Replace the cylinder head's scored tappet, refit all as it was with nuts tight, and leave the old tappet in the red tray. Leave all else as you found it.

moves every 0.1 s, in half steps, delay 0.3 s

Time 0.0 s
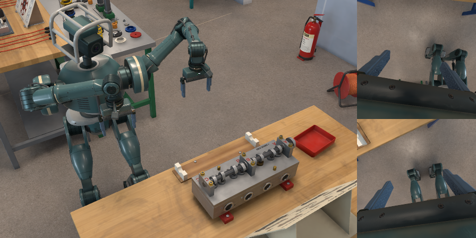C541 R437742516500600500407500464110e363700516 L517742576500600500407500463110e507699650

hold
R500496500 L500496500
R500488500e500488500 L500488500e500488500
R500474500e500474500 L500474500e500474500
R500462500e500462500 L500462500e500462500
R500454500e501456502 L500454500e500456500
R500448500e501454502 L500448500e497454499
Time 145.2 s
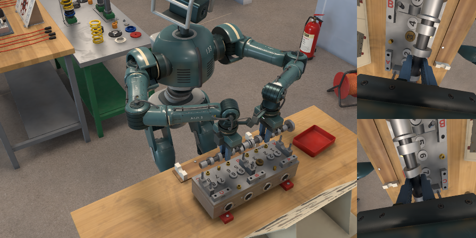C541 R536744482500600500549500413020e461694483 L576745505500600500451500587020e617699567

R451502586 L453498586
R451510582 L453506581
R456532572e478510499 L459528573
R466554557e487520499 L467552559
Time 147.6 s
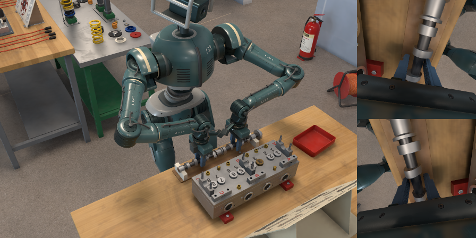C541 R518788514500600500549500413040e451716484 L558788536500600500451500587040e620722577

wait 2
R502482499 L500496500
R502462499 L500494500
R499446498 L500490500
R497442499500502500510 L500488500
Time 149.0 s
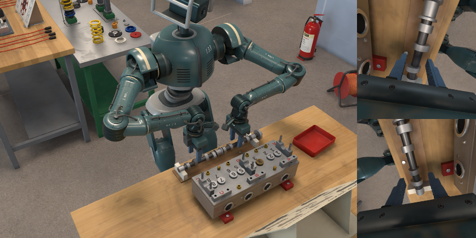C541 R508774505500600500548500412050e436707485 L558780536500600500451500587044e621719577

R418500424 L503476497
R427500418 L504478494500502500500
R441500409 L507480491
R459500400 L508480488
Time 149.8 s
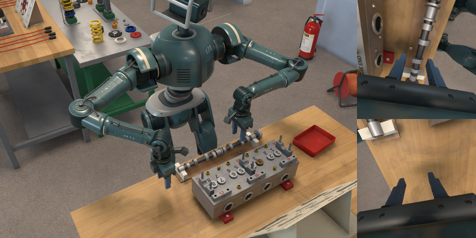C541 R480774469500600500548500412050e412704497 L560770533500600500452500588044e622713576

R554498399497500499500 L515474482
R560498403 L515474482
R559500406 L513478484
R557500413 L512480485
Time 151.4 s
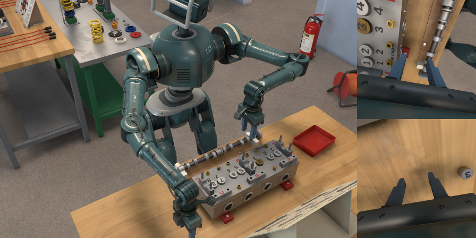C541 R501780424500600500548500413050e457711483 L567758524501600500452500587044e623706575

B523494501
L500502496 B537489501
B547485501
B551484501
B549486502
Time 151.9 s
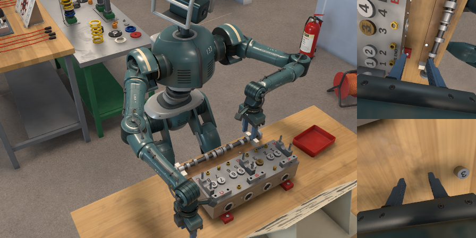C541 R503779418500600500549500413050e459711474 L569758519501600500451501587044e625706567

B540489501
B526492501
B510496500
hold
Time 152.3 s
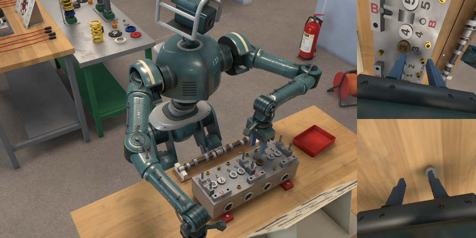C541 R508780396500600500549500413050e464711453 L574758496500600500451500587044e630706546

hold
hold
R499502498
hold
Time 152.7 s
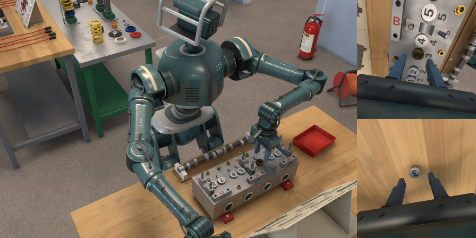C541 R509780392500600500549500413050e464711450 L575758492501600500451500587044e630706543

hold
hold
hold
R500512500 L500512500
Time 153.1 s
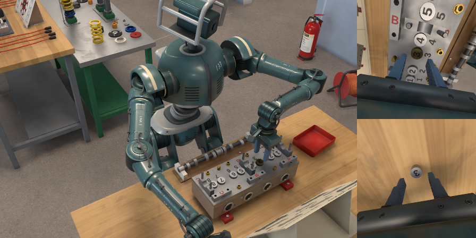C541 R509780392500600500549500413050e464711450 L575758492500600500451500587044e630706543

R500526500 L500524500
R500538500 L500536500
R498540501 L500538500
R498534501 L499532503
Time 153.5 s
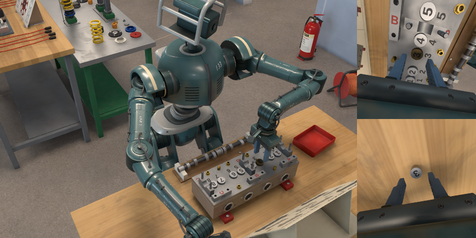C541 R509783392500600500549500413050e465712450 L575761492500600500451500587044e630708543

R500526500 L500522500
L500512500
R500504500
hold
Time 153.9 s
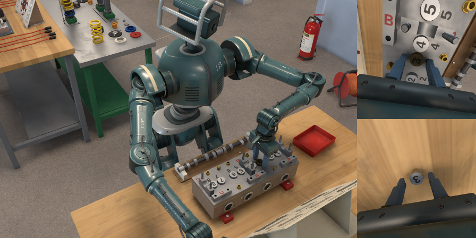C541 R509790392500600500549500413050e467716451 L575767492500600500451500587044e630711544

R500500500500500500460 L500500500500500500460
R500500500500500500460 L500500500500500500460
R500500500500500500460 L500500500500500500460
R500500500500500500461
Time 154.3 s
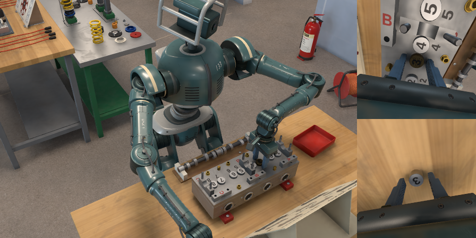C541 R509790392500600500549500413050e467716451 L575768492500600500451500587044e630711544

hold
hold
hold
hold
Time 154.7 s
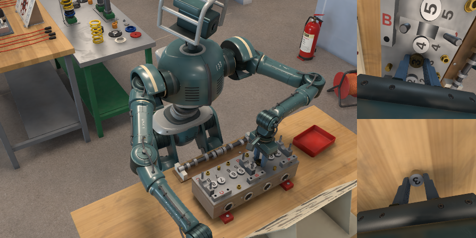C541 R509790392500600500549500413029e467716451 L575768492500600500451500587030e630711544

R500482500 L500486500
R500460500 L500470500
R500428500 L500446500
R500404500 L500428500
R498394501e481446494 L501422502
R499390503e487442494 L501424502
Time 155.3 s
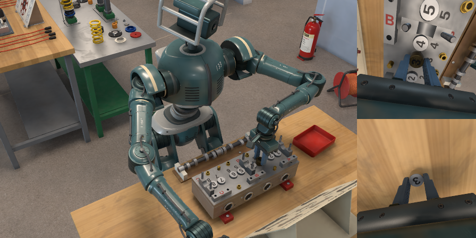C541 R509782392500600500549500413029e464712450 L575762492500600500451500587029e630709544

R501390502 L509436507
R501394502 L518452515e510472522
R504410505 L533472526e520480537
R509432514 L547488534
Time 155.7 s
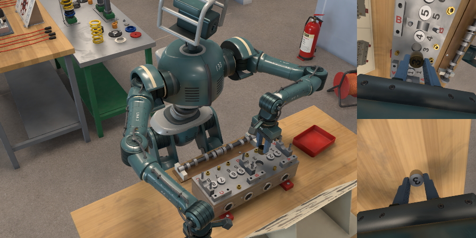C541 R509758392500600500549500413029e461701450 L575746493501600500451500587030e630701543

R520460531 L560498542
R531478550 L569500549
R544492571 L574500556
R553498585 L577500557
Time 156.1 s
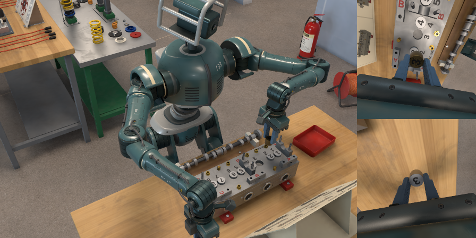C541 R511743395500600500549500413029e460694450 L585742500500600500451500587030e636699554

R558502592e498494501 L577500557
R561500595 L577500557e510498596
R561500595503500501500 L576498555e503494595
R561500595 L576500555
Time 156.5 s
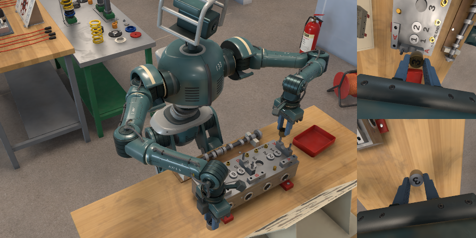C541 R522742412500600499549499413029e458693450 L602742512500600500451500587030e641701575

R561502597 L578500556
R561500595 L576498555
R561502595 L577498557
R560500593 L578500556
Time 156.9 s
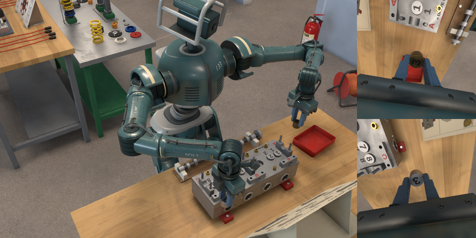C541 R536742433500600500549500413029e463692450 L619742524500600500451500587029e641700595

R561500595 L576500555500500500500
R560500593e564492511 L573500552
R561500595e569490515 L564502547
R560498593e573492520 L553506538
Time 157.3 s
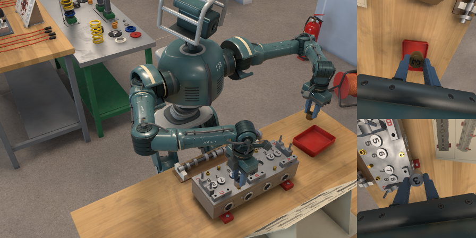C541 R549742453500600500549500413029e474692451 L635742536500600500451500587030e637700610

R559500595e577496525 L538522528
R558500594e575492530 L526538518
R555500586500500500500e572494533 L514556508
R548504572 L505568502
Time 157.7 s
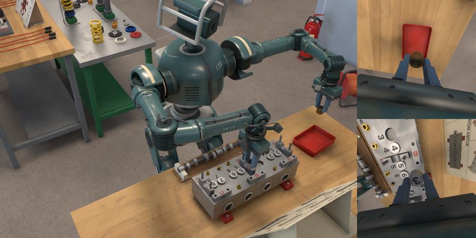C541 R563742474500600500549500413029e490691455 L647744544500600500451500587029e634700617

R535520555 L500580500
R525538538 L500588500
R514558520 L499588498
R505570507 L501578497
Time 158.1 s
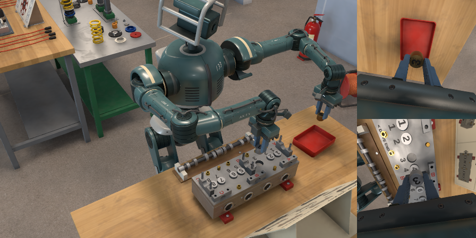C541 R573744490500600500549500413029e504691461 L649759546500600501451500587029e633701619

R500564500 L502558499
R500546500 L500536500
R500522500 L500516500
hold
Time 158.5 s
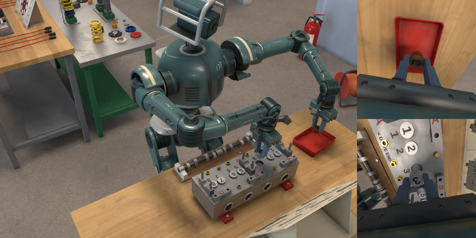C541 R575757492500600500549500413029e506698462 L649775545500600501451500587029e634703617

L500500500
hold
L500502500
L501514502
L503528501
R500500500 L505542502
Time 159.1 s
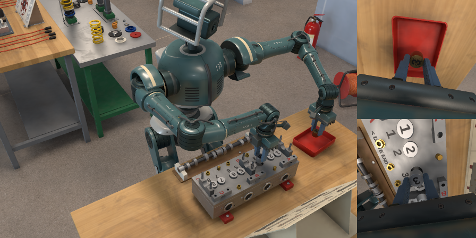C541 R575760492500600500549500413029e506700462 L649778545500600500451500587030e634703617

L505550502
L503540501
L500524500
L500510500
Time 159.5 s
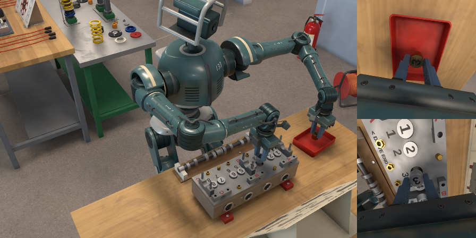C541 R575760492500600500549500413029e506700462 L650785546500600500451500587030e635704615

hold
L500500500
hold
L500500500500500500515
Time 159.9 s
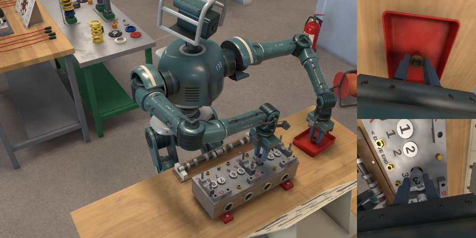C541 R575760492500600500549500413029e506700462 L650790546500600500451500587030e635705614

hold
hold
hold
hold
hold
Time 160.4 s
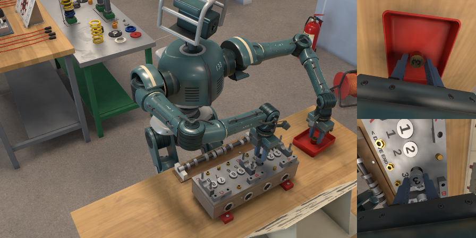C541 R575760492500600500549500413029e506700462 L650790546500600500451500587044e635705614

R500512500
R502524499e503508501
R502524499e503506503
R502518499
hold
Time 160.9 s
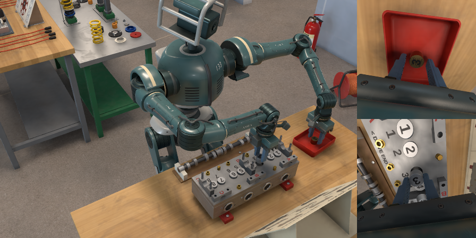C541 R575761492500600500549500413029e506700462 L650790546500600500451500587045e635705614

hold
R500500500
hold
hold
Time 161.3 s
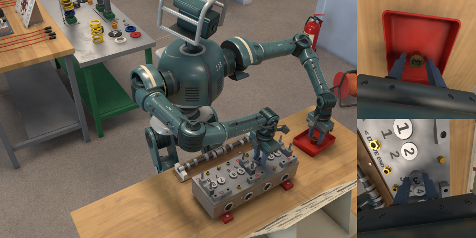C541 R575765492500600500549500413029e507702462 L650790546500600500451500587045e635705614

R500506500
R500512500
R500514500
R500510500
R500506500
hold
